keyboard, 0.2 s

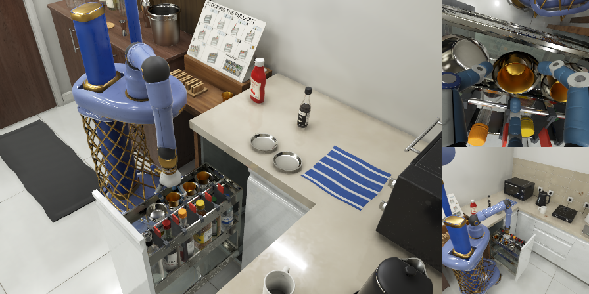R -197 1211 1116, 0 100 0, 88 0 47, 73, tips 0 -45 146, 39 22 146, -39 22 146. Base. Camera 1480, 0 65 76, 100 -1 0

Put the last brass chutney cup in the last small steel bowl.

> d1 r25 w1
